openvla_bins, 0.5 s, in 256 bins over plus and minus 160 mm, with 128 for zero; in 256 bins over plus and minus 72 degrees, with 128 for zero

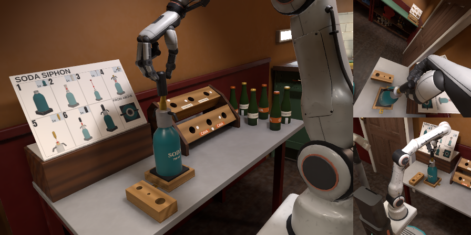R -52 -140 832, 7 94 33, -89 21 -40, 26, tips 21 41 177, 34 88 178, 8 88 178, -14 61 79, -31 59 72. Base. Camera 1278, -8 -94 -32

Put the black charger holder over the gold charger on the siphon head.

122 128 128 128 128 128 19 128 128 128 128 128 128 128 128 128 128 128 128 128 128 128 128 128 128
